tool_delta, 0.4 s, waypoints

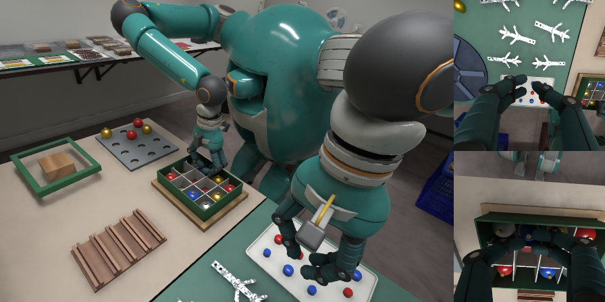R -20 436 515, -2 100 0, 81 2 -59, 8, tips 0 -14 130, 12 12 131, -12 10 130. L 126 270 165, 0 100 0, -74 0 67, 7, tips 0 13 146, 12 -12 147, -12 -12 146. Base. Camera 478, 6 58 82, 100 -10 0

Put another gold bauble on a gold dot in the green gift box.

R500500493500500500504t500498500i500502500m500504501 L500500500500500500499t500500500i500500500m500500500 B500500500
